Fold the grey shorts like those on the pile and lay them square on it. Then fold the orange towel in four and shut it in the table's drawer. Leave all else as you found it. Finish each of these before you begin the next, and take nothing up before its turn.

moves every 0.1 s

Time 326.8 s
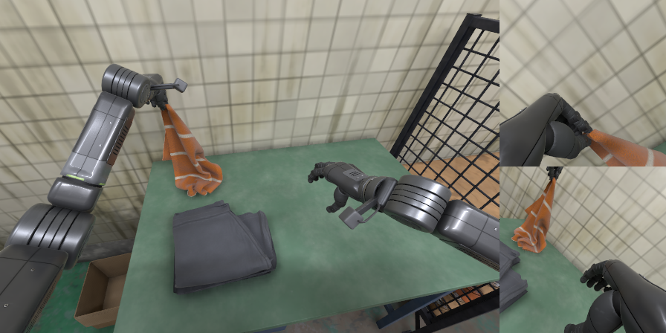C543 R544605340486594531463466586070t515504624i521589625m504589625r487590622l473589609e626583263 L433576405493589544514545412000t513461625i522449626m503452626r488453622l473452609e416583298 E491543

L511470500505500500500
L510469500505500501500
L509469500505500501500
L508469500505500501500
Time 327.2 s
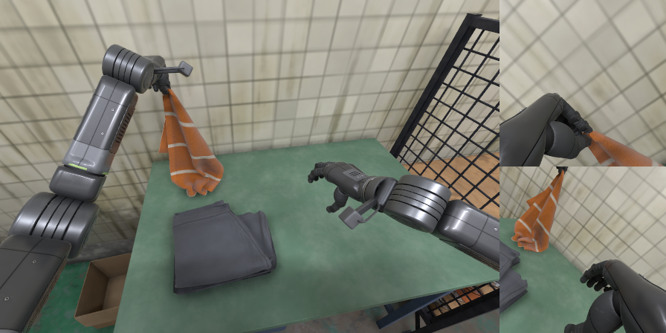C543 R544605340486594531463466586070t515505624i521589625m504589625r487590622l473589609e626583263 L438564406492586550513551415000t513461625i522449626m503452626r488453622l473452609e419578300 E491543

L507469499505500500500
L507469499505501500500
L507468499505501501500
L506468499505500501500
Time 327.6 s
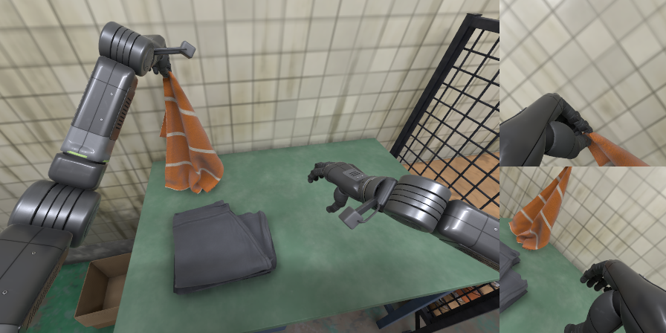C543 R544605340486594531463466586070t515504624i521589625m504589625r487590622l473589609e626584263 L441552406492582556512557418000t513461625i522449626m503452626r488453622l473452609e421573302 E491543

L506468498505500501500
L505469498505500501500
L505468498505500501500
L505468498505500500500
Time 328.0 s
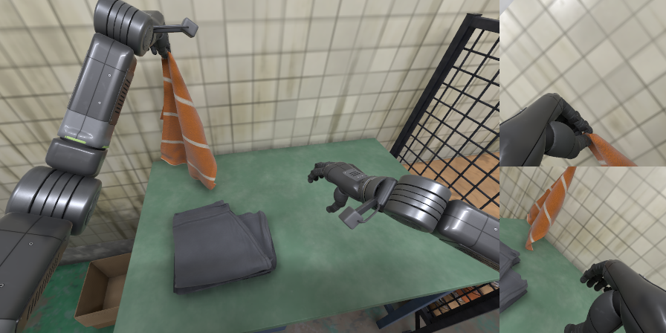C543 R544605340486594531463466586070t515504624i521589625m504589625r487590622l473589609e626584263 L443541406490579561512561422000t513461625i522449626m503452626r488453622l473452609e423567304 E491543

L505468497505500500500
L505469497505500500500
L504467497505500501500
L504467497504500501500e503480502
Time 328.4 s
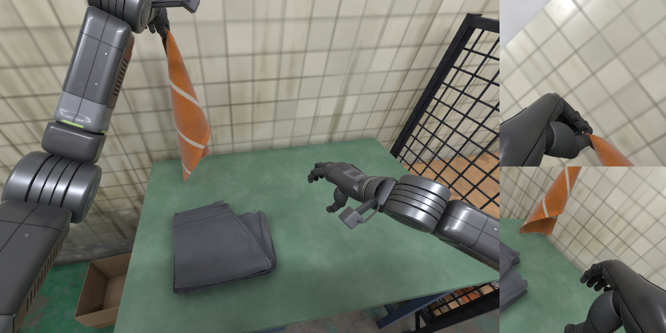C543 R544605339486594531463466586070t515504624i521589625m504589625r487590622l473589609e626584263 L446527406490574566511567427000t513461624i522449626m503452626r488453622l473452609e425561306 E491543

L504467496504500501500e503479502
L503469496504500500500
L503468496505500500500
L502469496504500501500
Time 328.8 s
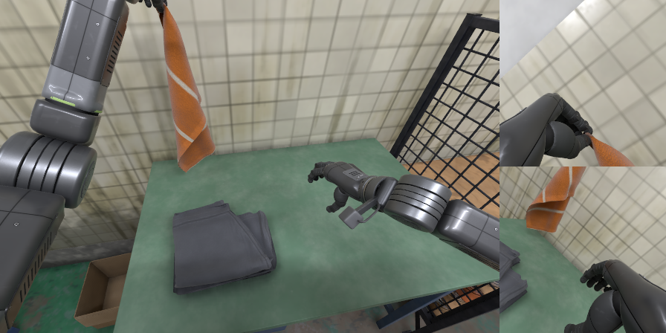C543 R544605340486594531463466586070t515504624i521589625m504589625r487590622l473589609e626583263 L448514406489570570511571430000t513461624i522449626m503452626r488453622l473452609e427553306 E491543

L503469496504500501500
L502474496504500500500
L501482497
L499491498
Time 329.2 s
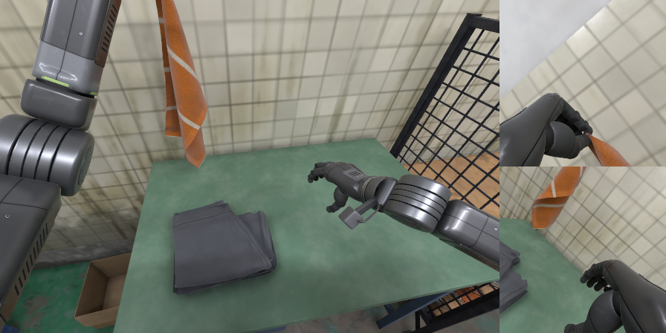C543 R544605340486594531463466586070t515504624i521589625m504589625r487590622l473589609e626584263 L449504405489567573510574434000t513461624i522449626m503452626r488453622l473452609e429547306 E491543

hold
hold
hold
hold
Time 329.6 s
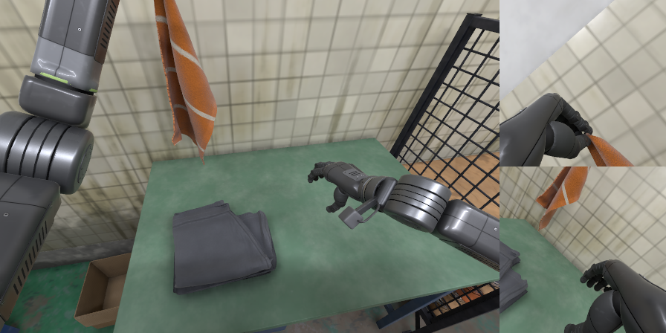C543 R544605340486594531463466586070t515504624i521589625m504589625r487590622l473589609e626584263 L449503405489567573510574434000t513461624i522449626m503452626r488453622l473452609e429546306 E491543

L499498498
hold
hold
B500498500
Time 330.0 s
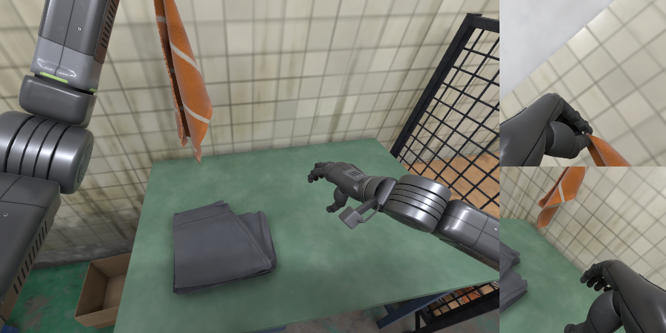C543 R544605340486594531463466586070t515505624i521589625m504589625r487590622l473589609e626584263 L449503405489567573510574434000t513461624i522449626m503452626r488453622l473452609e429546306 E491543

B498491500
B496481500
B494470501
B493460501
